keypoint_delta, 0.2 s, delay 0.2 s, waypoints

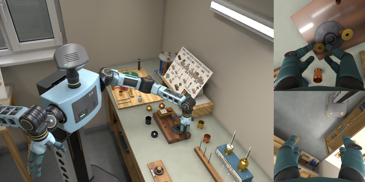R -343 751 564, 0 100 0, 51 0 86, 112, tips 19 -66 131, 19 66 131, -19 66 131, -19 -66 131. L 311 1103 1061, 0 100 0, 16 0 99, 28, tips 19 22 131, 19 -23 131, -19 -22 131, -19 22 131. Base. Camera 1175, 0 59 80, 100 0 0

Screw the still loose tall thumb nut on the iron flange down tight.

R500500501500500499500500499 L498500512473500492529500510t500501500i500500500m500501499r500500500 B500500500
